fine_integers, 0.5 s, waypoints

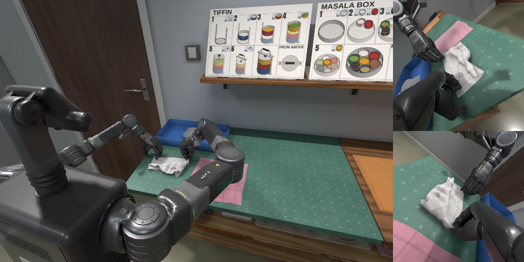R 591 -69 806, 1 0 -100, -2 100 0, 0, tips 14 40 125, 22 53 126, 4 51 126, -13 47 122, -27 49 110. L 561 132 796, 0 6 -100, -6 100 6, 41, tips 15 -19 124, 21 -74 125, 4 -75 125, -12 -76 122, -28 -78 109. Base. Camera -145 -432 1509, 77 32 -55, 34 -94 -7
59071,-6860,80643,-386,31347,34,0,1441,3995,12506,2153,5268,12615,435,5123,12575,-1261,4727,12169,-2715,4917,10966,56123,13247,79634,927,-31382,-884,4081,1509,-1867,12434,2119,-7399,12518,418,-7497,12491,-1226,-7569,12199,-2768,-7752,10942,0,0,0

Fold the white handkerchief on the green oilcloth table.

59043,-6873,80485,-398,31422,-112,0,1682,6001,11744,1957,4085,12182,466,4541,12281,-1259,4773,12164,-2718,5002,10961,56128,13353,79307,945,-31365,-940,4228,1523,-1816,12433,2106,-7546,12546,424,-7520,12526,-1222,-7581,12197,-2766,-7772,10940,13,3,1
